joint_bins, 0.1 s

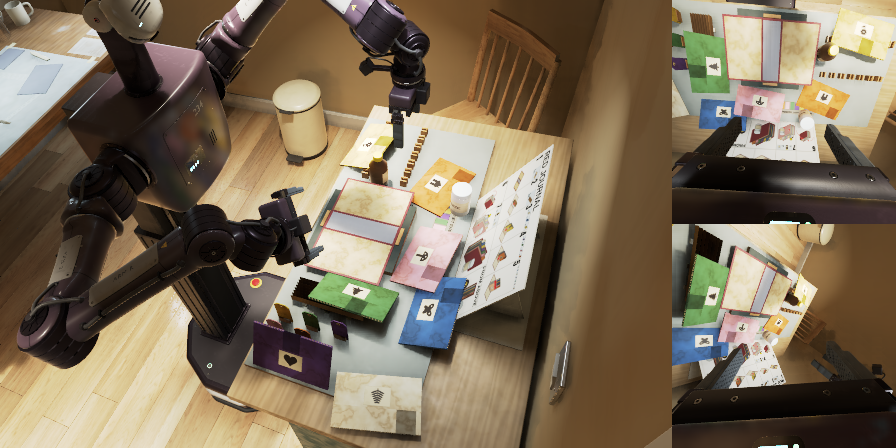R joints 96 67 -74 113 -62 40 126, 451 -113 401, 1 77 -64, -50 56 66, 110. L joints 139 23 -135 80 -78 46 134, 550 214 389, 0 0 -100, 0 100 0, 110. Torso joints 824. Base. Camera 815 -635 1185, -31 53 -79, 92 38 -10

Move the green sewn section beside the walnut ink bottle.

142 118 114 128 123 127 128 255 128 128 128 128 128 129 127 255 127 128 128 128
